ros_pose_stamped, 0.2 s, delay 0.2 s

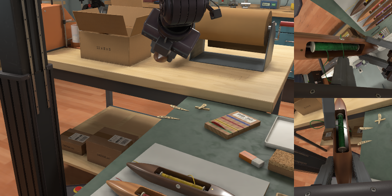R 435 -118 1059, -40 68 -62, 89 13 -43, 34. L 412 -37 1085, -31 -67 -67, 55 -70 45, 0. Camera 669 -804 1245, -34 86 -39, 93 37 1
right_pose: {position: {x: 0.4350, y: -0.1178, z: 1.0593}, orientation: {x: -0.653, y: -0.618, z: -0.100, w: 0.427}}
right_gripper: {position: 0.0339}
left_pose: {position: {x: 0.4124, y: -0.0375, z: 1.0847}, orientation: {x: 0.887, y: 0.221, z: -0.251, w: 0.318}}
left_gripper: {position: 0.0000}

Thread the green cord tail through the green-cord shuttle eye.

right_pose: {position: {x: 0.4348, y: -0.1177, z: 1.0596}, orientation: {x: -0.653, y: -0.617, z: -0.101, w: 0.428}}
right_gripper: {position: 0.0241}
left_pose: {position: {x: 0.4256, y: -0.0325, z: 1.0812}, orientation: {x: 0.888, y: 0.203, z: -0.256, w: 0.324}}
